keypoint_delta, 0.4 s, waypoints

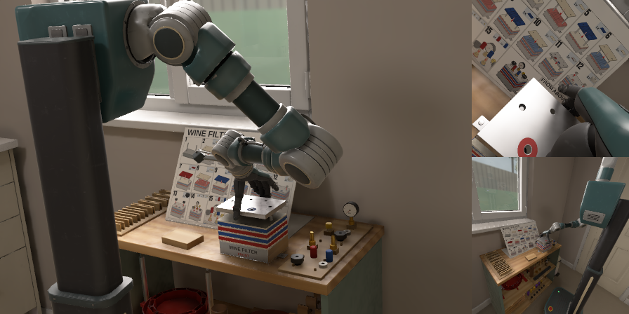R -3 575 1522, 4 100 2, 41 -3 91, 96, tips 30 -14 121, 25 132 109, 4 104 127, -13 103 122, -35 118 92. Base. Camera 701, -2 27 96, 100 7 0

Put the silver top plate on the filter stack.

R500509500t496515504i500500500m501489501r502489502l501500500 B500500500
